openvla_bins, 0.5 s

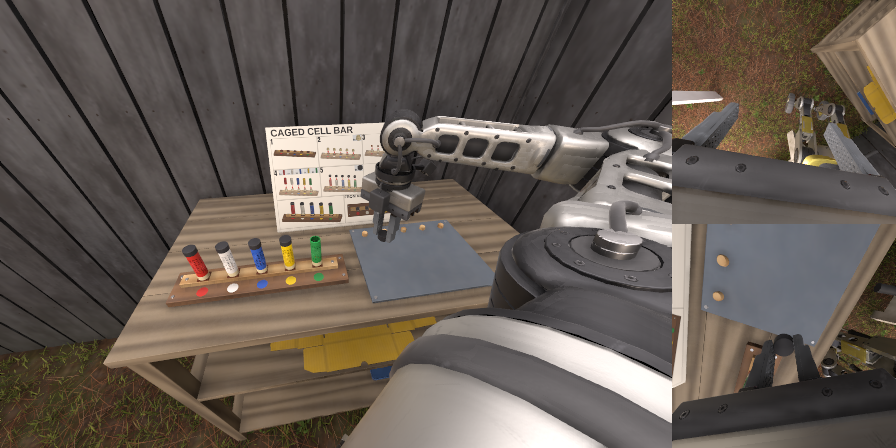R 105 18 488, 0 78 62, 67 46 -58, 24. L -446 154 -5, 0 78 62, 72 -43 54, 110. Base. Head -44 38. Camera 436, 0 -78 -62

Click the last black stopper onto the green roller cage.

40 115 116 128 128 128 1 128 128 128 128 128 128 255 128 128 128 128 128
